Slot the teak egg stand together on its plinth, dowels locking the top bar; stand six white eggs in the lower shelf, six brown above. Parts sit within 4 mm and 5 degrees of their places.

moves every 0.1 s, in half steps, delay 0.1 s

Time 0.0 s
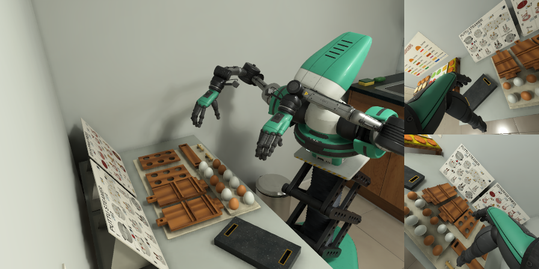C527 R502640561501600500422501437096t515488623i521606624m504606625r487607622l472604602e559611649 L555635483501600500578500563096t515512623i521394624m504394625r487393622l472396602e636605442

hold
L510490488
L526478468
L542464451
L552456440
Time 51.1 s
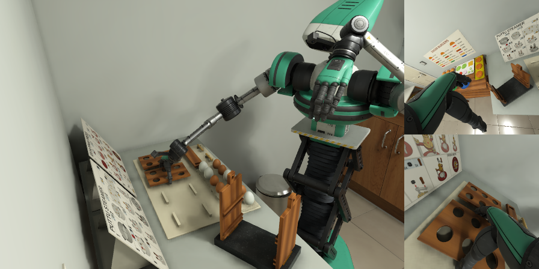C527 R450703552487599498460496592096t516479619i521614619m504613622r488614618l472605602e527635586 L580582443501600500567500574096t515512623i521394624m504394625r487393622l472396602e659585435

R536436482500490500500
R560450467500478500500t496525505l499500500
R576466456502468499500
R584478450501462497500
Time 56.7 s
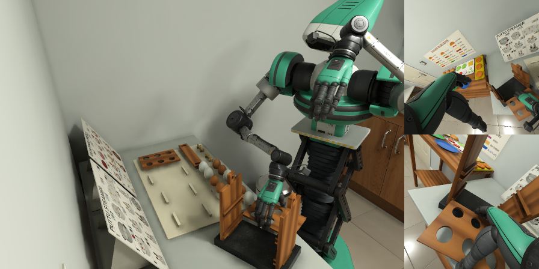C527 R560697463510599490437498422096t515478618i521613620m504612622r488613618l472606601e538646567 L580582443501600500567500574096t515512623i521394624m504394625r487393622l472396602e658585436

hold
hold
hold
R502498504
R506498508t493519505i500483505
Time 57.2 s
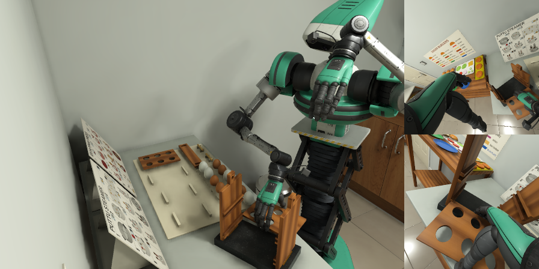C527 R559697462510599490436498423096t517478618i521613620m504612622r488612619l472606601e538646566 L580582443501600500567500574096t515512623i521394624m504394625r487393622l472396602e659585436

R506500508
hold
hold
hold
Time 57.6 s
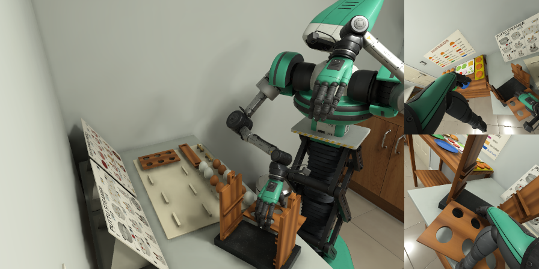C527 R560697463510599489437498423096t515478618i521613620m504612622r488612619l472606601e538647567 L580582443501600500567500574096t515512623i521394624m504394625r487393622l472396602e658585435

R500500500
R499502498
R496502493
R493500490
hold
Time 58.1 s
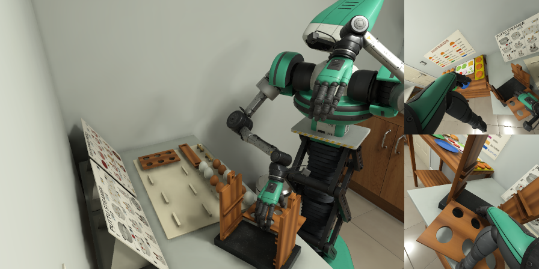C527 R559697462510599490437498423096t516477618i521613620m504612622r488612619l472606601e538647567 L580582443501600500567500574096t515512623i521394624m504394625r487393622l472396602e658585436

hold
hold
R502498504
R504498507
R504498507
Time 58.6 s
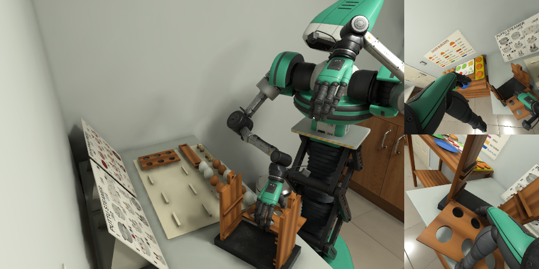C527 R559697462510599489436498423096t516478618i521613620m504612622r488612619l472606601e538647567 L580582443501600500567500574096t515512623i521394624m504394625r487393622l472396602e659585436

hold
R503500501
hold
hold
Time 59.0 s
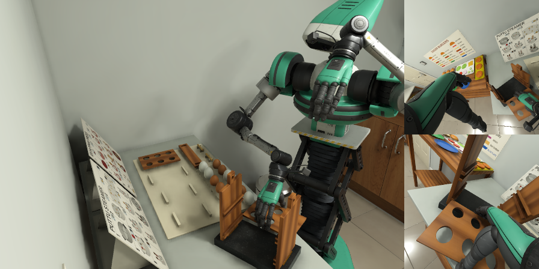C527 R560697463510599489437498423096t515478618i521613620m504612622r488612619l472606601e538647567 L580582443501600500567500574096t515512623i521394624m504394625r487393622l472396602e658585435

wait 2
R495498496
R494498492
R494498492
hold
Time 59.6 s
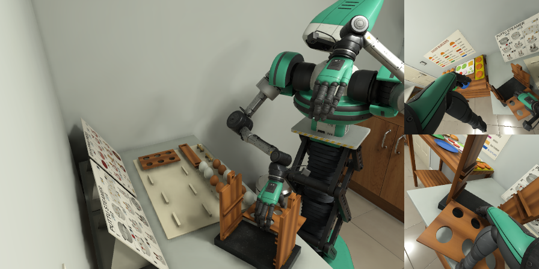C527 R559697462510599490437498423096t515477618i521613620m504612622r488612619l472606601e538647567 L580582443501600500567500574096t515512623i521394624m504394625r487393622l472396602e658585436

hold
hold
R502500504
R506500508
Rt494520505i500484505r501490503
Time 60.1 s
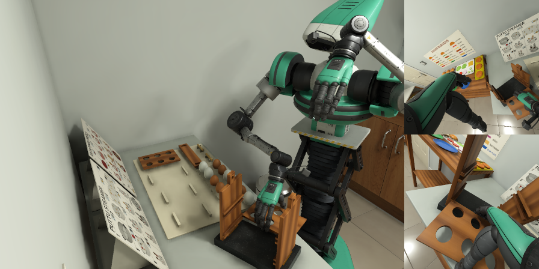C527 R559697462510599489436498423096t516477618i521613620m504612622r488612619l472606601e538647567 L580582443501600500567500574096t515512623i521394624m504394625r487393622l472396602e659585436

R502498504
hold
hold
hold
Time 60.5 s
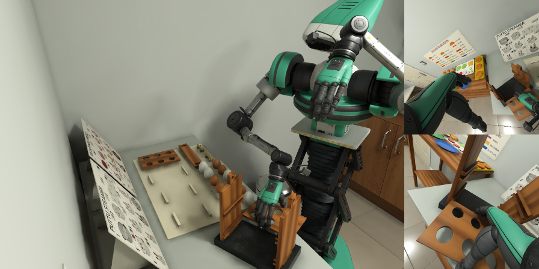C527 R560697463510599489437498422096t514478618i521613620m504612622r488612619l472606601e538647567 L580582443501600500567500574096t515512623i521394624m504394625r487393622l472396602e658585435

hold
R495498496e495492494
R494498492
R495498494
hold
R496498497
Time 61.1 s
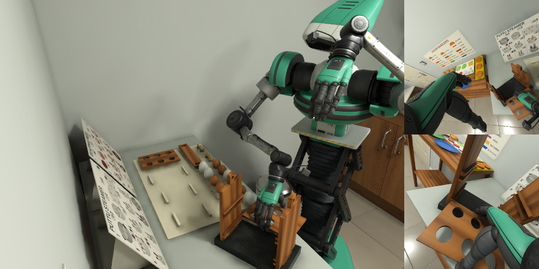C527 R559697462510599490436498423096t516478618i521613620m504612622r488612619l472606601e538646566 L580582444501600500567500574096t515512623i521394624m504394625r487393622l472396602e659585436

hold
R497498499
R502498504
R504498507
R505498506
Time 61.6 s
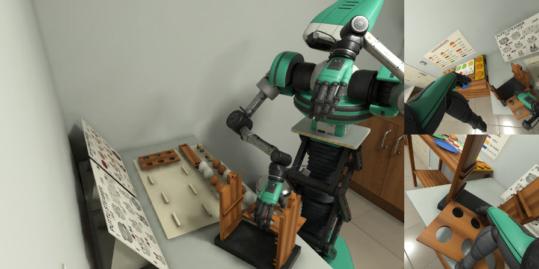C527 R559697462510599490436498423096t516478618i521613620m504612622r488612619l472606601e538646567 L580582443501600500567500574096t515512623i521394624m504394625r487393622l472396602e659585435

Rm501489502r501488504
R501500502
hold
hold
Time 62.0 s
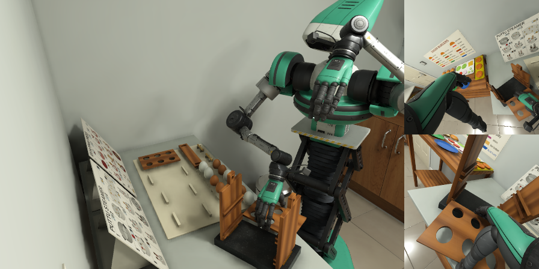C527 R560697463510599489437498422096t515478618i521613620m504612623r488612619l472606601e538646567 L580582443501600500567500574096t515512623i521394624m504394625r487393622l472396602e659585435

Rr501487504
R498498501
R495498496
R493498490
hold
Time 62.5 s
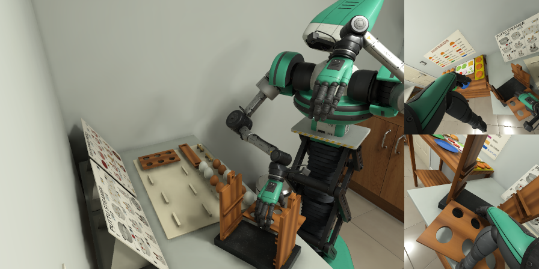C527 R559697463510599490437498422096t515478618i521613620m504612623r488612620l472606601e538646567 L580582443501600500567500574096t515512623i521394624m504394625r487393622l472396602e659585436

hold
hold
R502498504
R506498508
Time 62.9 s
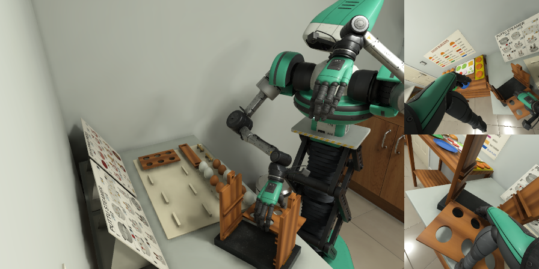C527 R559697462510599490436498423096t516477618i521613620m504611623r488611620l472606601e538646566 L580582443501600500567500574096t515512623i521394624m504394625r487393622l472396602e659585436

hold
Rr501486504
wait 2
R498496501
R497494499
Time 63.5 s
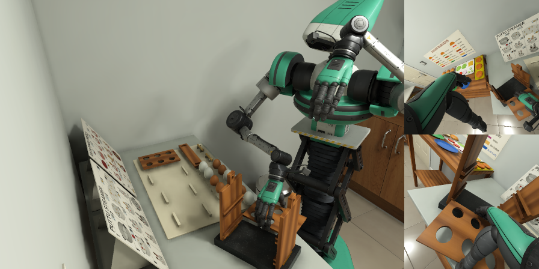C527 R560697463510599490437498422096t515477618i521613620m504612623r488611620l472606601e538646567 L580582443501600500567500574096t515512623i521394624m504394625r487393622l472396602e659585435

R495494494
R493496490
hold
hold
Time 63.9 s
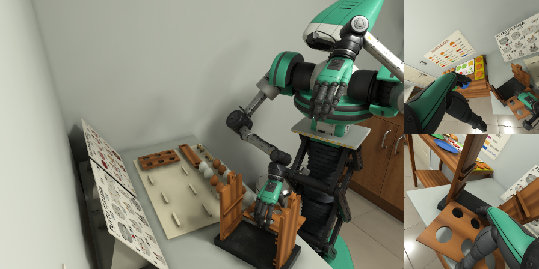C527 R559696462510599490437499423096t517477618i521612620m504611623r488611620l472606601e538646566 L580582443501600500567500574096t515512623i521394624m504394625r487393622l472396602e659585436

hold
R502498504t491520505i501485504
R505498506
R505498506
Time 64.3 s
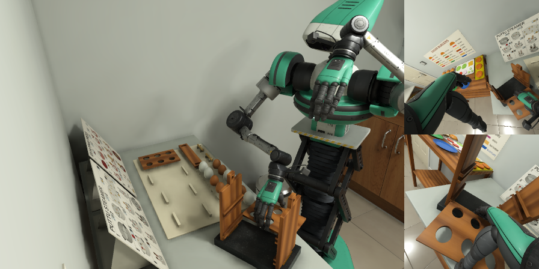C527 R559696463510599490436498423096t515477618i522612620m504611623r488611620l472606601e538646567 L580582443501600500567500574096t515512623i521394624m504394625r487393622l472396602e659585436

hold
hold
hold
R500500500
R502502499
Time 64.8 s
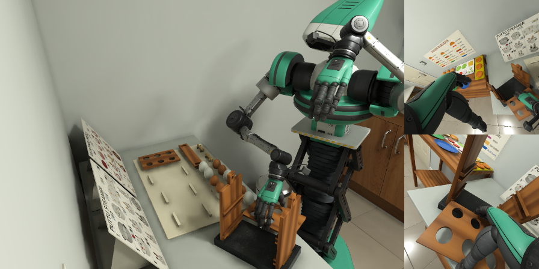C527 R559696463510599490437498423096t514477618i522612620m504611623r488611620l472606601e538646567 L580582443501600500567500574096t515512623i521394624m504394625r487393622l472396602e659585436

R501502497
R498500496497500499500
Rt496520505
hold
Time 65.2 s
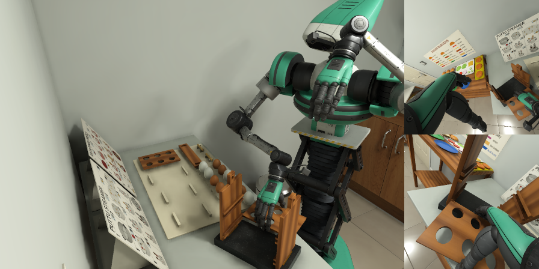C527 R559697462511599489437498423096t514477618i522612620m504611623r488611620l472606601e538646567 L580582443501600500567500574096t515512623i521394624m504394625r487393622l472396602e659585436

R497500499
hold
R499500498499498498500
hold
hold
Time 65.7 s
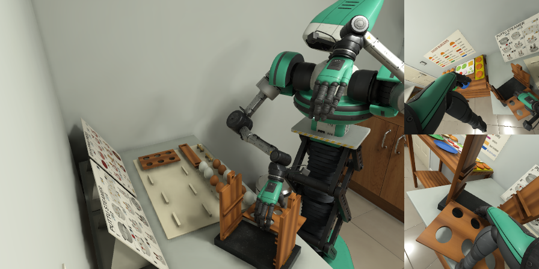C527 R559697462511599488437498423096t516477618i522612620m504611623r488611620l472606601e538646567 L580582443501600500567500574096t515512623i521394624m504394625r487393622l472396602e659585436

R497500499
hold
R497498499
R499498498501498502500
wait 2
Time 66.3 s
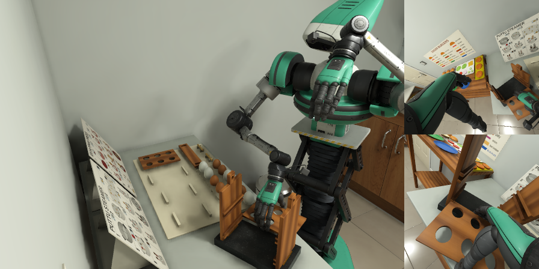C527 R559697462511599489437498422096t516477618i522612620m504611623r488611620l472606601e538646567 L580582443501600500567500574096t515512623i521394624m504394625r487393622l472396602e659585435

hold
R500498500
Rt492520505i500484505m501490501r501488503
R500498500
hold
R500498500501500502500
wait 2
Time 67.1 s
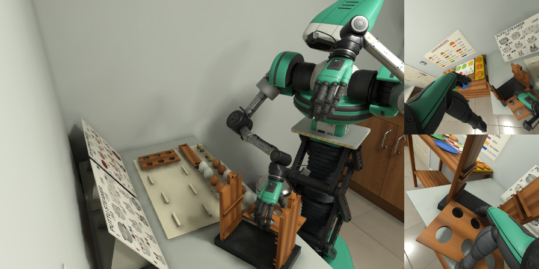C527 R559697462510599489437498423096t516477618i522612620m504611623r488611620l472606601e538646567 L580582443501600500567500574096t515512623i521394624m504394625r487393622l472396602e659585436

hold
R500496500
hold
hold
hold
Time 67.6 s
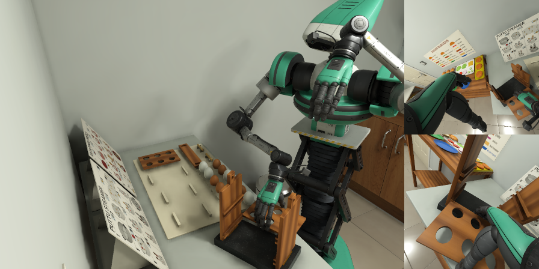C527 R559696462510599489437498423096t515477618i522612620m505611623r488611620l472606601e538646567 L580582443501600500567500574096t515512623i521394624m504394625r487393622l472396602e659585436

R501496502501498502500
hold
hold
hold
hold
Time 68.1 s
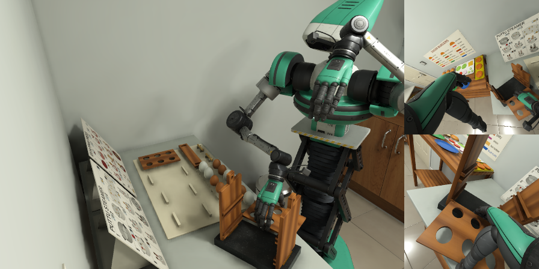C527 R559696462509599490437498422096t514477618i522612620m505611623r488611620l472606601e538646567 L580582443501600500567500574096t515512623i521394624m504394625r487393622l472396602e659585436

R491498491500498500500
R481498481500496500500
R474498471500496500500
R471498465498496501500
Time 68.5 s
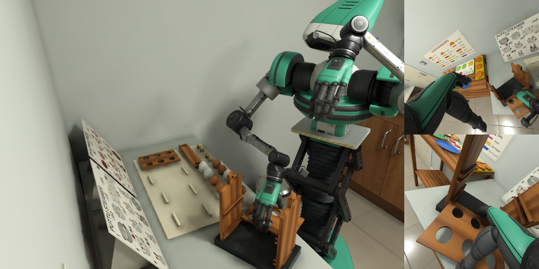C527 R557696460510599490439498421096t514477618i522612620m505611623r488611620l472606601e537645565 L580582443501600500567500574096t515512623i521394624m504394625r487393622l472396602e659585436

R467498463t496520505i499484504e496486471
R468496460
R467496458
R466496457
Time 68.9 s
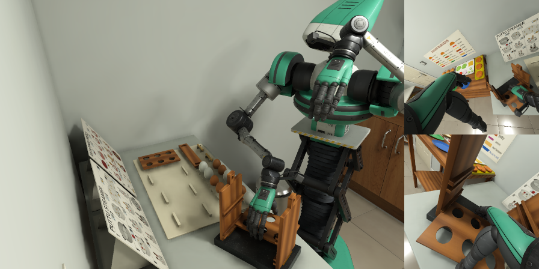C527 R549697450510599490440498420096t514477618i521612620m505611623r488611620l472606601e538643558 L580582443501600500567500574096t515512623i521394624m504394625r487393622l472396602e659585436

R466496457
R467496458
R469496462
R475496468
